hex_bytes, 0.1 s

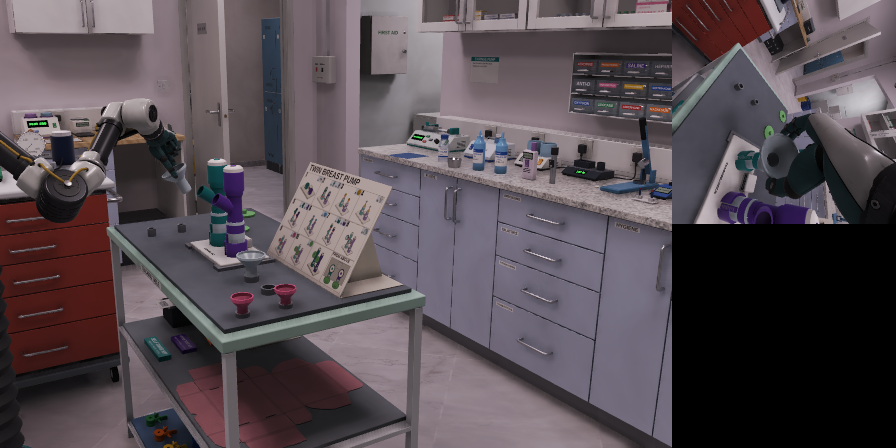R -458 340 1863, 43 88 21, -30 -8 95, 69, tips 15 7 124, 24 91 126, 6 91 125, -10 43 56, -22 41 51. Base. Camera 613, 0 26 97, 100 0 0

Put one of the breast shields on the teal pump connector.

7E186C7D17DE7A581370E800800800800800800800800800800800800800800800800800800
